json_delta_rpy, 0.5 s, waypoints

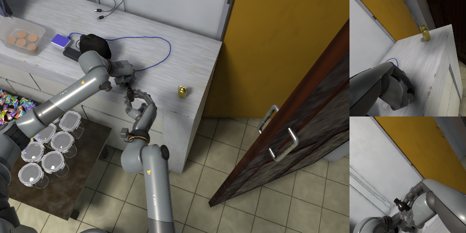R 514 387 1026, -17 96 -20, 99 17 0, 15, tips 17 29 123, 25 61 125, 6 60 125, -14 42 57. L 543 562 832, 0 0 -100, -98 -18 0, 3, tips 15 -33 123, 25 -60 124, 6 -44 70, -13 -40 62. Camera 393 -96 1904, 22 37 -90, 90 -43 4

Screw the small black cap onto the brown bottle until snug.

{"right": {"position": {"x": 0.3, "y": 0.1, "z": 0.0}, "grip": 0.00, "thumb": {"thumb_x": 5.0, "thumb_y": 42.0, "thumb_z": -21.0}, "index": {"index_x": -2.0, "index_y": -24.1, "index_z": -11.0}, "middle": {"middle_x": 0.0, "middle_y": -20.0, "middle_z": -11.4}, "ring": {"ring_x": 0.2, "ring_y": -0.7, "ring_z": 0.5}}, "left": {"position": {"x": -0.7, "y": -0.1, "z": 7.8}, "grip": 0.00, "thumb": {"thumb_x": 3.1, "thumb_y": -12.3, "thumb_z": -3.6}, "index": {"index_x": -1.0, "index_y": 11.7, "index_z": -4.1}, "middle": {"middle_x": 0.0, "middle_y": 0.0, "middle_z": -4.7}, "ring": {"ring_x": 0.0, "ring_y": 0.0, "ring_z": -4.4}}}
